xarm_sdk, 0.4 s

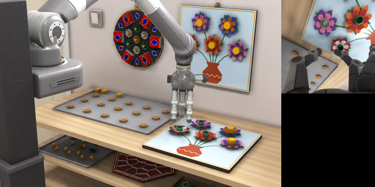R 630 -134 899, 5 3 -100, -80 -60 -6, 39, tips 0 -32 175, 30 124 157, 0 30 178, -30 124 157. Base. Camera -680 -1134 1527, 69 65 -32, 69 -72 1
arm.set_servo_cartesian([630.3, -134.4, 898.5, -176.7, -0.2, -52.8])
arm.set_gripper_position(220)
arm.move_thumb(0.0, -32.3, 175.4)
arm.move_index(30.3, 124.2, 157.0)
arm.move_middle(0.0, 30.5, 177.8)
arm.move_ring(-30.3, 124.5, 157.1)
base.move(0.0, 0.0, 0.0)

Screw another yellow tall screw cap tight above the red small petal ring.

arm.set_servo_cartesian([611.9, -46.0, 898.0, -177.0, -3.2, -9.4])
arm.move_thumb(0.0, -32.5, 175.3)
arm.move_index(30.3, 124.1, 157.1)
arm.move_middle(0.0, 30.6, 177.7)
arm.move_ring(-30.3, 124.4, 157.2)
